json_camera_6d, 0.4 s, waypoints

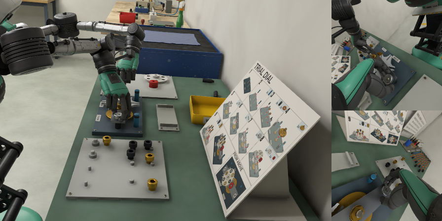R -149 13 1068, -8 91 41, 58 38 -72, 36, tips 14 21 124, 25 72 125, 7 73 125, -10 40 60, -22 40 55. L -168 -93 1301, -9 91 40, 20 -38 90, 34, tips 18 -23 124, 24 -72 126, 5 -71 125, -10 -40 60, -21 -39 54. Base. Camera 505, 9 -91 -40
{"right": {"position": [-0.149, 0.013, 1.068], "rotation": [0.808, -0.178, 0.561, 0.583, 0.377, -0.720], "gripper": 0.036, "thumb": [0.014, 0.021, 0.124], "index": [0.025, 0.072, 0.125], "middle": [0.007, 0.073, 0.125], "ring": [-0.010, 0.040, 0.060], "little": [-0.022, 0.040, 0.055]}, "left": {"position": [-0.168, -0.093, 1.301], "rotation": [-0.975, -0.159, 0.152, 0.203, -0.378, 0.903], "gripper": 0.034, "thumb": [0.018, -0.023, 0.124], "index": [0.024, -0.072, 0.126], "middle": [0.005, -0.071, 0.125], "ring": [-0.010, -0.040, 0.060], "little": [-0.021, -0.039, 0.054]}, "base": [0.000, 0.000, 0.000]}

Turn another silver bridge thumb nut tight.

{"right": {"position": [-0.150, 0.013, 1.068], "rotation": [0.143, -0.397, 0.907, 0.985, 0.146, -0.091], "gripper": 0.036, "thumb": [0.015, 0.022, 0.124], "index": [0.024, 0.072, 0.125], "middle": [0.007, 0.072, 0.125], "ring": [-0.010, 0.040, 0.064], "little": [-0.021, 0.038, 0.058]}, "left": {"position": [-0.169, -0.092, 1.300], "rotation": [-0.822, 0.159, -0.547, -0.561, -0.384, 0.733], "gripper": 0.034, "thumb": [0.015, -0.023, 0.124], "index": [0.023, -0.072, 0.125], "middle": [0.006, -0.072, 0.125], "ring": [-0.010, -0.040, 0.063], "little": [-0.021, -0.039, 0.057]}, "base": [0.000, 0.000, 0.000]}
